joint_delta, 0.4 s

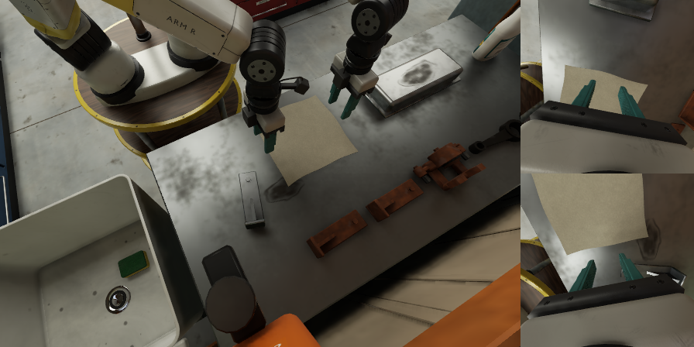R joints -21 40 24 95 -27 58 -31, 520 165 89, 0 -1 -100, 100 -2 0, 52. L joints 32 24 5 103 -13 49 -109, 523 407 80, 0 0 -100, 100 -1 0, 52. Camera 815 13 629, -36 17 -92, 47 88 -3

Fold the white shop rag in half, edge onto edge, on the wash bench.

R471529496470496501520500 L500500500500500501500500
